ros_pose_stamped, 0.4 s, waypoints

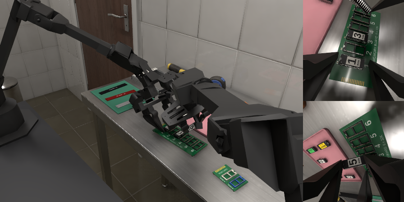R 441 -12 57, 39 17 -90, -90 26 -34, 36. L 433 74 15, 0 -62 -79, -100 -1 0, 51. Camera -28 -350 473, 59 63 -51, 73 -68 0
right_pose: {position: {x: 0.4409, y: -0.0116, z: 0.0569}, orientation: {x: -0.607, y: 0.764, z: -0.055, w: 0.211}}
right_gripper: {position: 0.0357}
left_pose: {position: {x: 0.4331, y: 0.0742, z: 0.0155}, orientation: {x: 0.672, y: -0.665, z: 0.231, w: 0.231}}
left_gripper: {position: 0.0510}

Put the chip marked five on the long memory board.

right_pose: {position: {x: 0.4303, y: -0.0177, z: 0.0593}, orientation: {x: -0.776, y: 0.577, z: -0.157, w: 0.201}}
right_gripper: {position: 0.0257}
left_pose: {position: {x: 0.4331, y: 0.0742, z: 0.0155}, orientation: {x: 0.671, y: -0.665, z: 0.232, w: 0.231}}
